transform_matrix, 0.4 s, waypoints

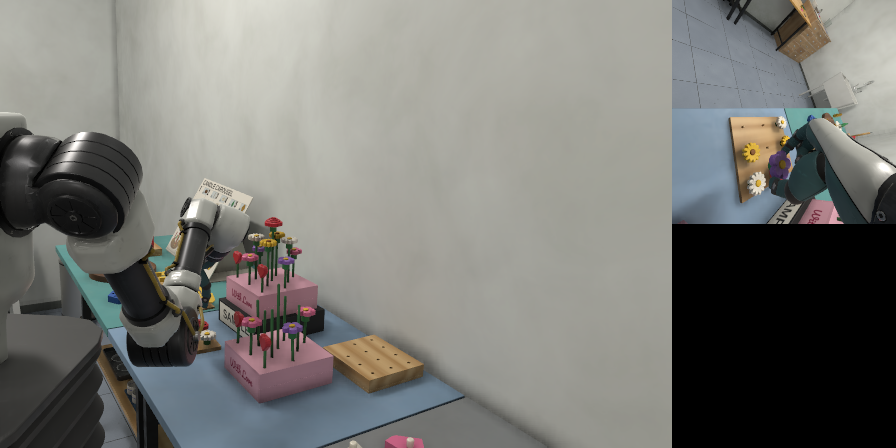R 562 -177 127, 25 -7 -97, 30 95 0, 22, tips 15 20 124, 15 70 125, 7 45 65, -10 42 58, -22 41 52. Base. Camera -632 -452 587, 98 -3 -22, -2 -100 5
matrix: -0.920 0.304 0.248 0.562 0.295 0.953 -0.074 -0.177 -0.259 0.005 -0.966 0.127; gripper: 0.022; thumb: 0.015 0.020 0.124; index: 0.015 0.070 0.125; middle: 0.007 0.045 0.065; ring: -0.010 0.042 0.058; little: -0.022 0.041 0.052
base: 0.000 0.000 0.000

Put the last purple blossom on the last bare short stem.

matrix: -0.710 0.679 0.188 0.543 0.657 0.734 -0.172 -0.270 -0.254 0.002 -0.967 0.170; gripper: 0.007; thumb: 0.015 0.028 0.123; index: 0.016 0.063 0.124; ring: -0.010 0.041 0.058; little: -0.021 0.040 0.053
